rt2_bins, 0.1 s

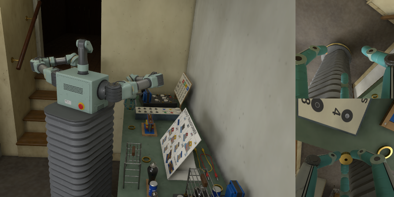R 490 -81 951, 0 0 -100, -94 -35 0, 22, tips 0 -17 146, 19 11 146, -16 9 146. L 398 401 1049, 1 0 -100, 100 0 1, 81, tips 0 48 146, 42 -25 146, -42 -24 147. Base. Camera -1159 -1000 1779, 84 39 -36, 45 -89 8

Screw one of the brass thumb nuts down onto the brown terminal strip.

0 127 120 131 128 128 162 241 128 128 128 128 128 128 128 128 128 128 128 128 128 128 128 111 128 128 128 128 128 128 128 128 128 128 128 128
